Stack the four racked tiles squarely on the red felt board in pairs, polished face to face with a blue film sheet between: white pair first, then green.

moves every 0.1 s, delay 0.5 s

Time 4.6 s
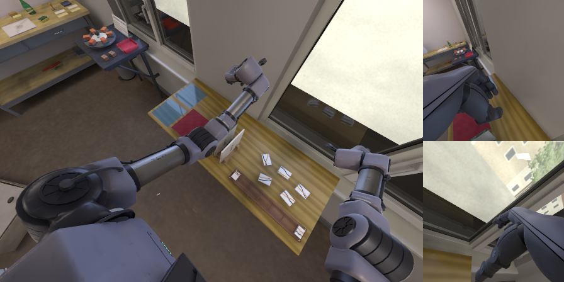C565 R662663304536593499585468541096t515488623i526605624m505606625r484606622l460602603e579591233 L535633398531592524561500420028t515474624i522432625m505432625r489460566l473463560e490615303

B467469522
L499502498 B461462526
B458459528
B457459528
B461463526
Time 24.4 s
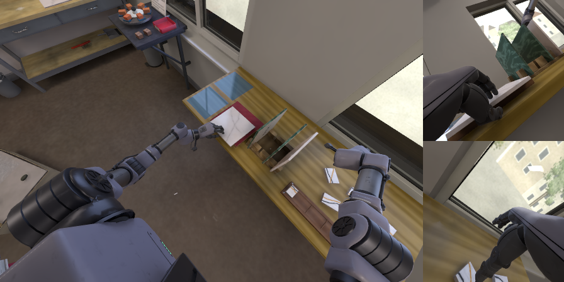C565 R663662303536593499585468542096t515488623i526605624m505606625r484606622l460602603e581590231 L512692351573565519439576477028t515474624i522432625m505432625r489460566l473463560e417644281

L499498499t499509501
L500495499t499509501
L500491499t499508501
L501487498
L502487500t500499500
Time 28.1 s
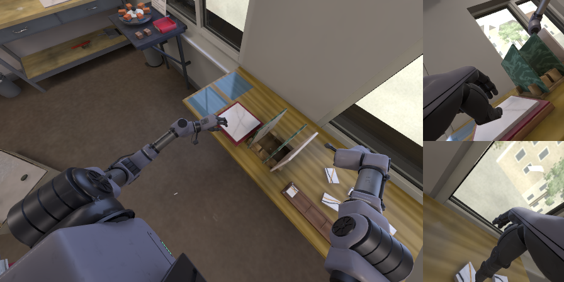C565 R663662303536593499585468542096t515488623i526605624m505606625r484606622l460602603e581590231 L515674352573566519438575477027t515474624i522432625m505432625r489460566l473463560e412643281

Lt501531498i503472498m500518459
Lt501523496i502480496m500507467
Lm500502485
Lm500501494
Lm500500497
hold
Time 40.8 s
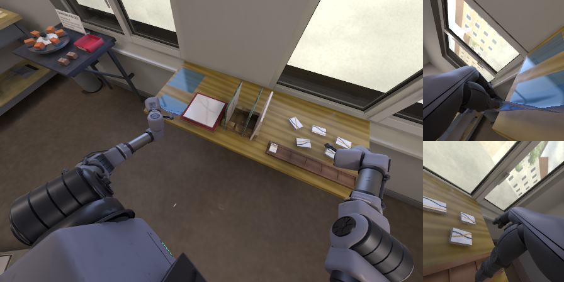C566 R661663302536593500585468543096t515488623i526605624m505606625r484606622l460602603e580591229 L411678389468582548517555418000t513459625i521448626m505457570r489460562l473462556e390632278

L507482516500499503500
L510476521499498504500
L513469527500498505500
L516464530500498506500
L518461531501498507500
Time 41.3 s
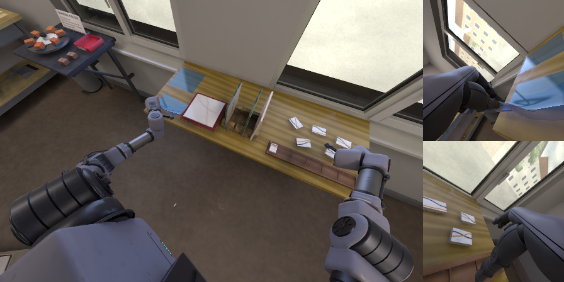C566 R661663302536593499585468543096t515488623i526605624m505606625r484606622l460602603e580591230 L411677390468581548517555418000t513459625i521448626m505457570r489460562l473462556e390632278

L520461530501498506500
L523461528502498505500
L526462524502498504500
L530463518501499503500
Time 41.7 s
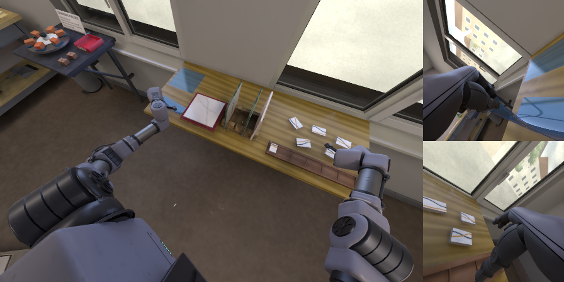C566 R661663302536593500585468543096t515488623i526605624m505606625r484606622l460602603e580591229 L415666399462579547515556418000t513459625i521448626m505457570r489460562l473462556e396633285

L534466512501500502500
L538473506
L542481502
L546489497
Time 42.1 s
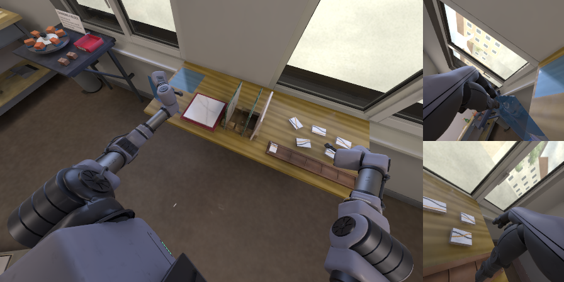C566 R661663302536593500585468543096t515488623i526605624m505606625r484606622l460602603e580591229 L424650412454576547513558420000t513459625i521448626m505457570r489460562l473462556e410633295

L547495494
L551498491
L552500491500501500500
L553500490
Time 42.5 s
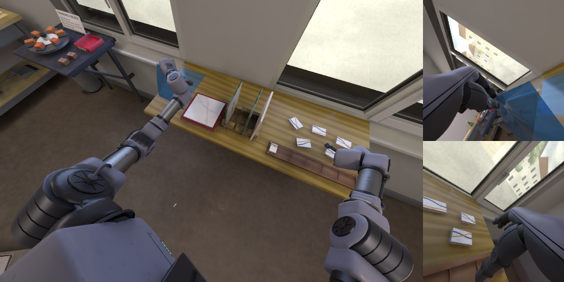C566 R661663302536593500585468543096t515488623i526605624m505606625r484606622l460602603e580591229 L438637416452574547512559420000t513459625i521448626m505457570r489460562l473462556e426633302

L552500491
L548501492
L541502493500501500500
L534505493
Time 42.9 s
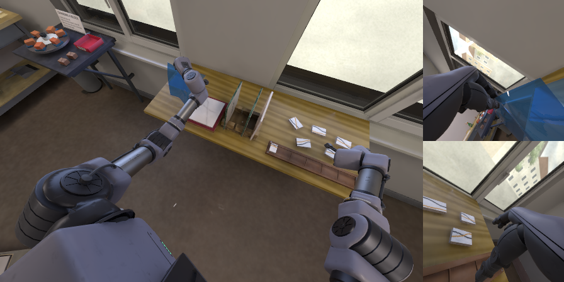C566 R661663302536593500585468542096t515488623i526605624m505606625r484606622l460602603e580591229 L459635414452574547512559420000t513459625i521448626m505457570r489460562l473462556e444633303

L527509491
L518514488500500499500
L509517484499501498500
L499520479498502496500
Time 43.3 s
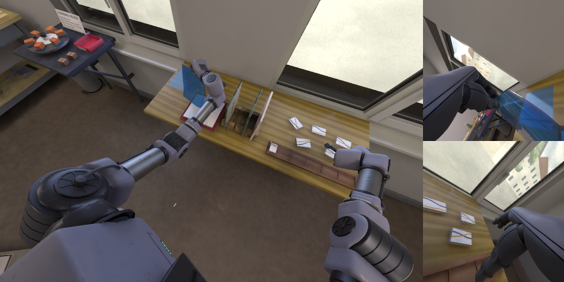C566 R661662302536593500585468542096t515488623i526605624m505606625r484606622l460602603e580591229 L479635411452574548511559420000t513459625i521448626m505457570r489460562l473462556e461631301

L491521474498502494500
L485521469498503492500
L482522466498503491500
L481524464499504489500
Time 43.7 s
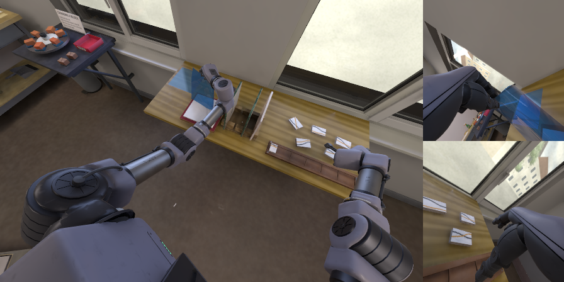C566 R661662302536593500585468543096t515488623i526605624m505606625r484606622l460602603e580591229 L490639407453574548511559420000t513459625i521448626m505457570r489460562l473462556e469630298

L482525465502503489500
L483526467506503489500
L484527469509502490500
L486528472511501492500
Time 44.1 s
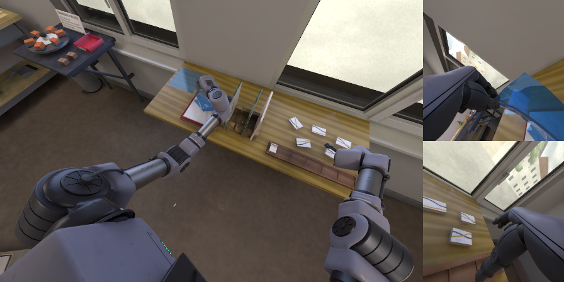C566 R661662302536593500585468543096t515488623i526605624m505606625r484606622l460602603e580591229 L486648395462579548513556418000t513459625i521448626m505457570r489460562l473462556e463639289

L488530474511501493500
L490530478509501495500
L490531481507500496500
L492532484504500498500
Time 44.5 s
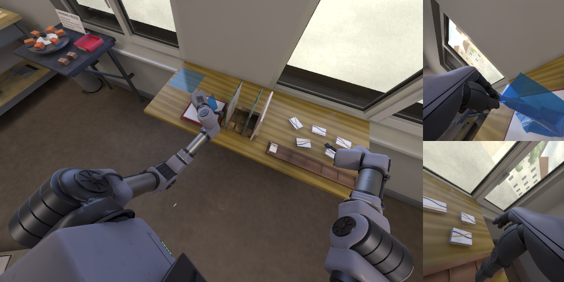C566 R661663302536593500585468543096t515488623i526605624m505606625r484606622l460602603e580591229 L480658381477581554518557420000t513459626i521448626m505457570r489460562l473462556e449649274

L494531488
L496529492
L498526496
L500520501
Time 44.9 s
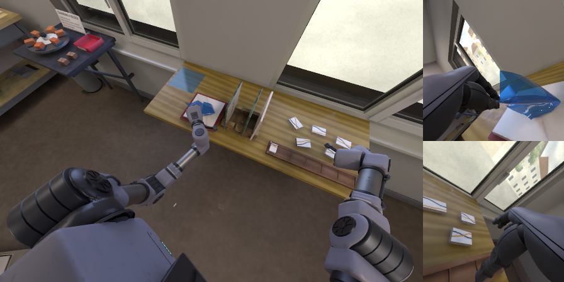C566 R661663302536593500585468543096t515488623i526605624m505606625r484606622l460602603e580591230 L475670371485574565523567429000t513459626i521448626m505457570r489460562l473462556e437653261

L503515505
L504508508
L503504508500500500500
L502501505
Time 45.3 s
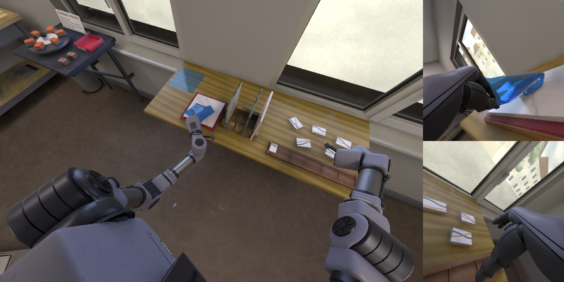C566 R661663302536593500585468543096t515488623i526605624m505606625r484606622l460602603e580591230 L473683366486573567524568431000t513459626i521448626m505457570r489460562l473462556e433654256

L501500502
hold
hold
L500499501t503494498
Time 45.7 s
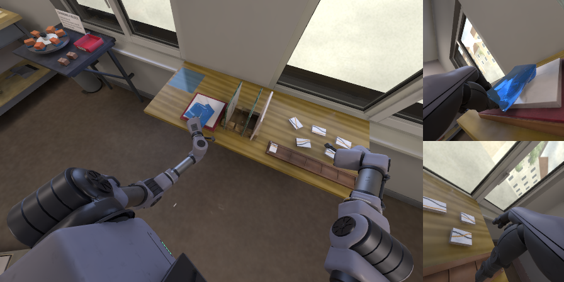C566 R661663302536593500585468543096t515488623i526605624m505606625r484606622l460602603e580591229 L474688368486573567524568431000t513459626i521448626m505457570r489460562l473462556e435654258

L500498502t503498499i500502499m500500501r500500501l500500501
L499498502t503507499i501493500m500500503r500500503l500501502
L498497502t502512499i501484501m500500504r500500504l500501503
L497498500t502512499i501486500
L496500497
L494502493t500503500
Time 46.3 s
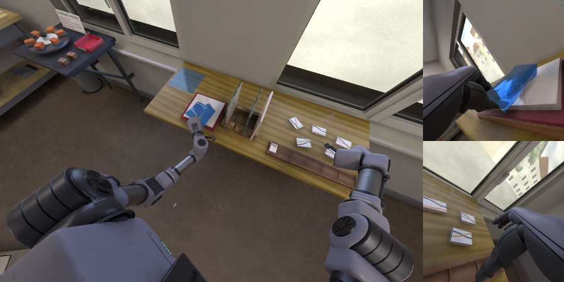C566 R661663302536593500585468543096t515488623i526605624m505606625r484606622l460602603e580591230 L474688369486573567524568431000t513459626i521449626m505457570r489460562l473462556e436653259

L493501489
L492499485
L490496482
L491488483
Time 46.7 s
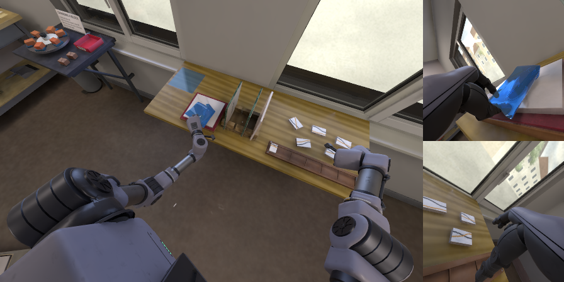C566 R661662302536593500585468543096t515488623i526605624m505606625r484606622l460602603e580591229 L474687370486573567524568431008t515470625i522437626m505457574r489460566l473463559e435653259

L493481486499500500500t500501500i500499500
L498475495496500500500t500505500i500495500
L503474505493501499500t500508500i501492500
L510473516489502499500t500510500i501490500
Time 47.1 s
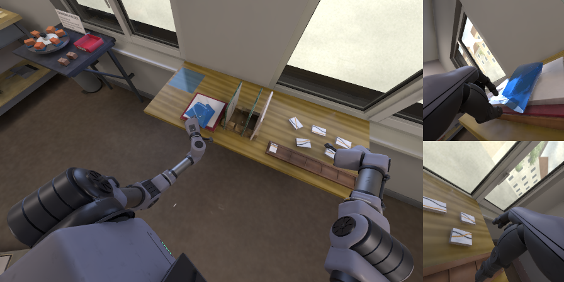C566 R661663302536593500585468543096t515488623i526605624m505606625r484606622l460602603e580591229 L471688366486573567524568431012t515473625i522434626m505457574r489460566l473463559e432654256

L514474524485503499500t500509500i501492500
L516476527483503499500
L517476528483504499500
L518477528483504499500i500499500
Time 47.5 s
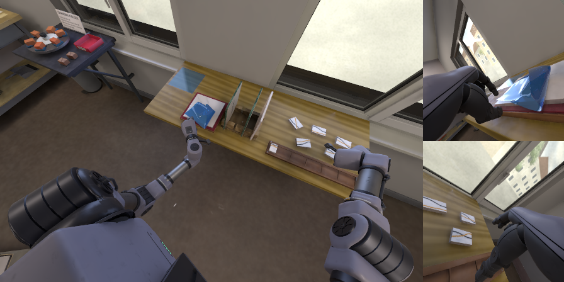C566 R661663302536593500585468543096t515488623i526605624m505606625r484606622l460602603e580591229 L468681360486575565524566429015t515474625i522433626m505457574r489460566l473463559e428654250

L518477528482504499500
L517478526483503499500
L515479524484503499500
L511485518488502499500
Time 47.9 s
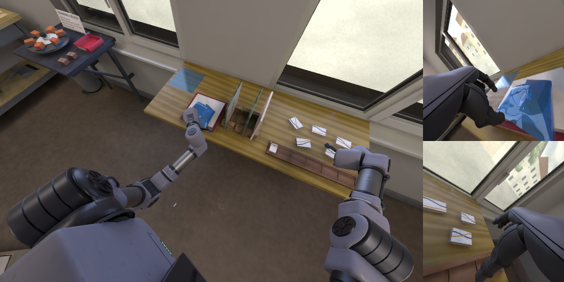C566 R661663302536593500585468543096t515488623i526605624m505606625r484606622l460602603e580591230 L473671368490586550522551417031t515485625i523422626m505457574r489460566l473463559e434653259

L507489513492502500500
L503496506496501500500
L501499502
hold
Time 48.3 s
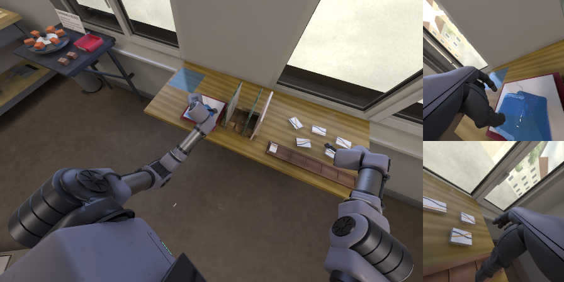C566 R661662302536593500585468542096t515488623i526605624m505606625r484606622l460602603e580591230 L480662379494596528518528406032t515486625i523422626m505457574r489460566l473463559e444648278

hold
L497505498499500500500
L493511495497500500500
L488520491494500500500
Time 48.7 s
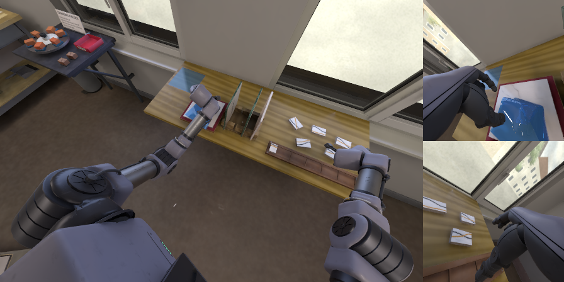C566 R661663302536593500585468543096t515488623i526605624m505606625r484606622l460602603e580591229 L484657384496599515516516402032t515486625i523422626m505457574r489460566l473463559e449643288

L485527489492500500500
L483532488491500500500
L482534488491500501500
L484534489491500501500
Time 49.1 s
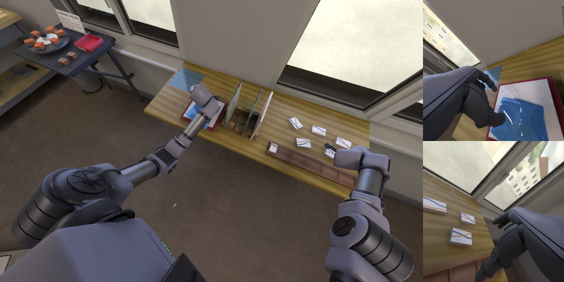C566 R661662302536593500585468543096t515488623i526605624m505606625r484606622l460602603e580591229 L483658384496599515516515402032t515486625i523422626m505457574r489460566l473463559e449643288

L487534490491500500500
L491530493493500500500
L494525496495500500500
L498518498
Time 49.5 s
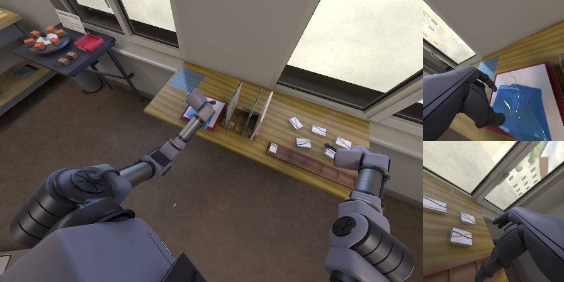C566 R661663302536593500585468543096t515488623i526605624m505606625r484606622l460602603e580591229 L478668379496600504516505401032t515486625i523422626m505457574r489460566l473463559e442645286

L499512499
L499508499
L498506499
L496503496
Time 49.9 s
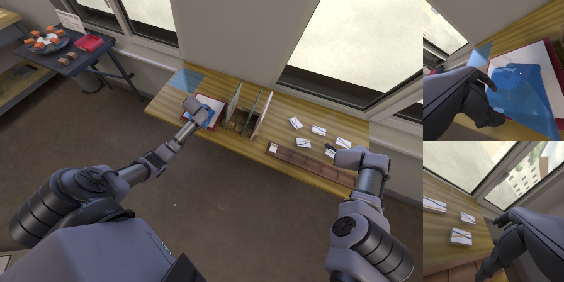C566 R661663302536593500585468543096t515488623i526605624m505606625r484606622l460602603e580591229 L472682375495600492516493402032t515486625i523422626m505457574r489460566l473463559e437646284

L493502493
L490502490
L490502489
L490502489
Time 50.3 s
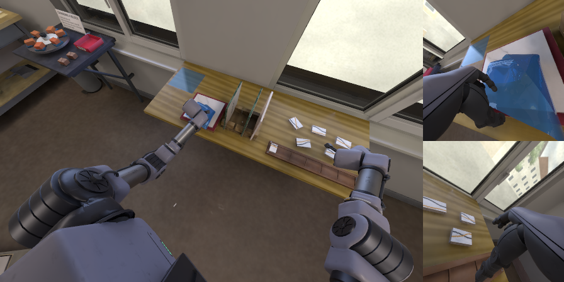C566 R661663302536593500585468543096t515488623i526605624m505606625r484606622l460602603e580591229 L471688374496599490516491402032t515486625i523422626m505457574r489460566l473463559e437646283

L490502490
L491501491
L493500493
L496497496
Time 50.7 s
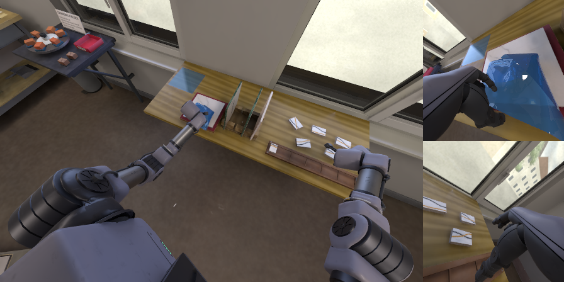C566 R661663302536593500585468543096t515488623i526605624m505606625r484606622l460602603e580591229 L469688372496600491516492402032t515486625i523421625m505457574r489460566l473463559e433647281

L499492498t500498500i500502500
L500489498503501500500t500494500i499505500
L501490496507501499500
L500493492512502498500t500495500i499505500
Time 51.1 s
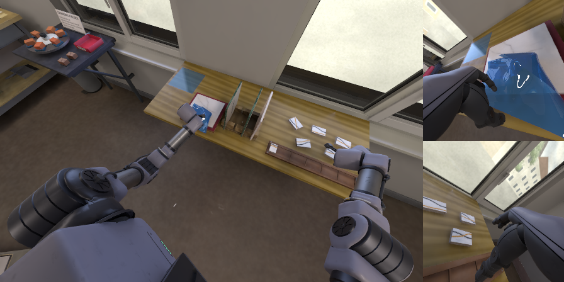C566 R661663302536593500585468543096t515488623i526605624m505606625r484606622l460602603e580591229 L465688368496600491516492402032t515486625i523421625m505457574r489460566l473463559e428648279

L501495490515503498500t500496500i499505500
L501497489517504498500t500496500i499505500
L501498489518503497500t500499500i500501500
L501498489518503497500t501497499i500503499m500500498r500500498l500500499
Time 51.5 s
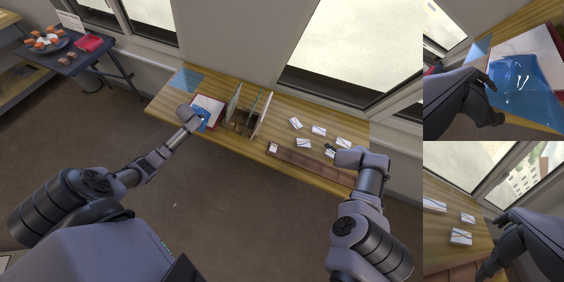C566 R661662302536593500585468542096t515488623i526605624m505606625r484606622l460602603e580591229 L464685367496600492515493401029t515484625i523423626m505457574r489460566l473463559e426648278

L501498489517503498500t500499500i500501500m500500499r500501500l500500501
L501498492513503498500t500497500i500503500m500500499r500500499l500500499
L501499495509502498500t500498500m500500499r500500499
Lt500499500i500499500m500500501r500500501l500500501
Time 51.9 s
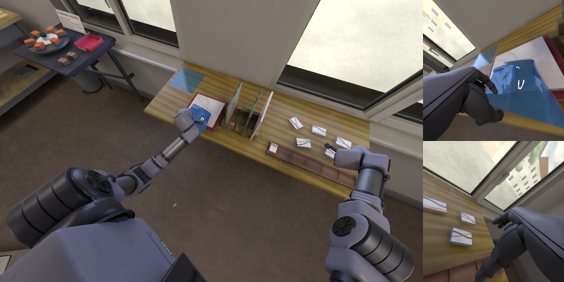C566 R661663302536593500585468543096t515488623i526605624m505606625r484606622l460602603e580591229 L465683364498599512512512401020t515478625i523430626m505457574r489460566l473463559e421650268

Lt500501500r500500501l500500501
Lt500501500
L500500500
L500500499501500500500
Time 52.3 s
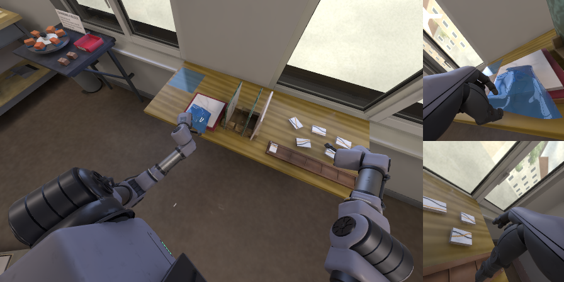C566 R661663302536593499585468543096t515488623i526605624m505606625r484606622l460602603e580591230 L466682361502594534508534406017t515476624i522432625m505457573r489460566l473463559e417651256

L500502498503500501500
L499506497505500501500
L499510495509500502500
L499513493513499503500
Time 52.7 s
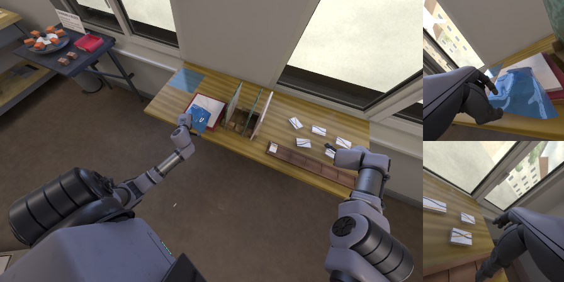C566 R661663302536593500585468543096t515488623i526605624m505606625r484606622l460602603e580591229 L466682360503593538508537408017t515476624i522431625m505457574r489460566l473463559e416651255

L500516492515498503500
L501516493516497502500
L501515496515496502500
L502513498514496502500
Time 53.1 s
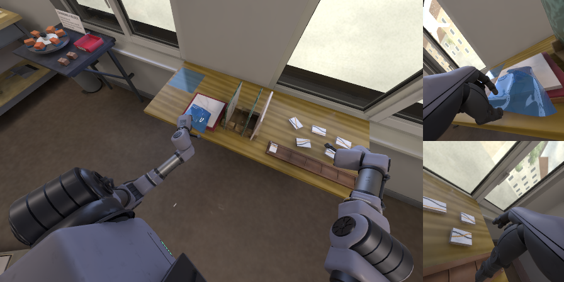C566 R661663302536593500585468543096t515488623i526605624m505606625r484606622l460602603e580591229 L465683360502590543507542410017t515476624i522431625m505457574r489460566l473463559e416651253

L503510499511496501500
L502506500508497500500
hold
hold
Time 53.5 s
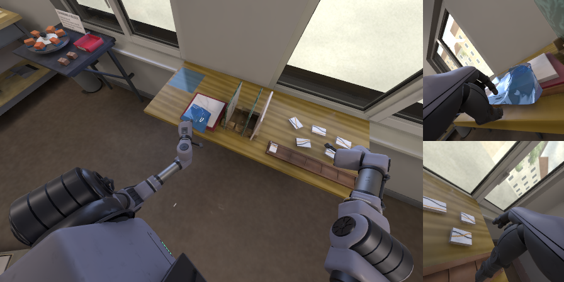C566 R661663302536593499585468543096t515488623i526605624m505606625r484606622l460602603e580591230 L465689358496579561508561421017t515476624i522431625m505457574r489460566l473463559e417652248

L500500500
hold
hold
L502500503
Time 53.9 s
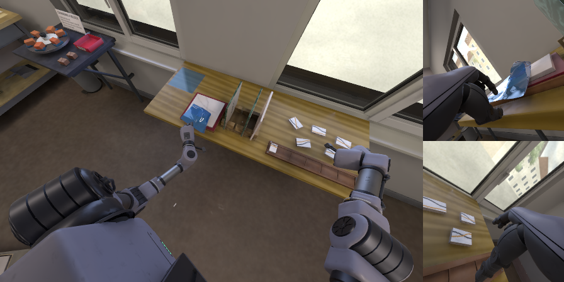C566 R661662302536593500585468543096t515488623i526605624m505606625r484606622l460602603e580591230 L466692357491570571511572431017t515476624i522431625m505457574r489460566l473463559e420653249

L505500506t500498500i500501500
L508499510500501500500t500495500i500504500
L510499511
L508499510t500496500i500504500
L507499507t500496500i500504500
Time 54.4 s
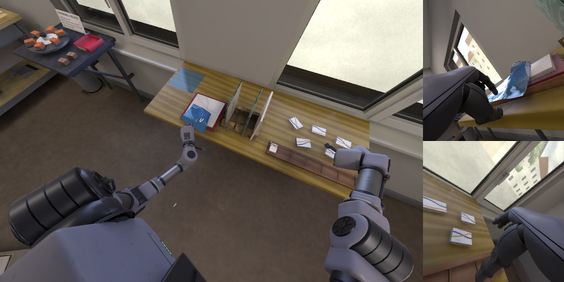C566 R661663302536593500585468543096t515488623i526605624m505606625r484606622l460602603e580591229 L466692358491570571511571431017t515476624i522431625m505457574r489460566l473463559e421653249

L504499502t500496500i500504500
L502498500t500496500i500504500
L500498498t500496500i500504500
L500498498t500496500i500505500
